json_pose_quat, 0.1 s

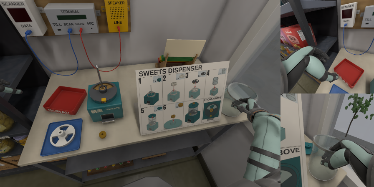R 321 -591 98, 60 -1 -80, 38 -88 29, 1, tips 12 31 104, 18 45 105, 3 45 105. L 497 240 286, 40 -41 -82, -70 -71 0, 46, tips 13 -10 105, 18 -68 105, 3 -69 105. Base. Head -19 42. Camera 134 -27 568, 61 -24 -75, -32 -95 4
{"right": {"position": [0.321, -0.591, 0.098], "rotation": [0.081, 0.920, 0.231, 0.306], "gripper": 0.001, "thumb": [0.012, 0.031, 0.104], "index": [0.018, 0.045, 0.105], "middle": [0.003, 0.045, 0.105]}, "left": {"position": [0.497, 0.240, 0.286], "rotation": [0.116, 0.882, -0.363, 0.276], "gripper": 0.046, "thumb": [0.013, -0.010, 0.105], "index": [0.018, -0.068, 0.105], "middle": [0.003, -0.069, 0.105]}, "base": [0.000, 0.000, 0.000], "head": [-0.332, 0.733]}

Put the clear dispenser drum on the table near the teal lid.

{"right": {"position": [0.321, -0.591, 0.097], "gripper": 0.004, "thumb": [0.012, 0.030, 0.103], "index": [0.018, 0.047, 0.104], "middle": [0.003, 0.047, 0.104]}, "left": {"thumb": [0.012, -0.010, 0.104], "index": [0.018, -0.069, 0.105], "middle": [0.004, -0.069, 0.105]}, "head": [-0.329, 0.733]}
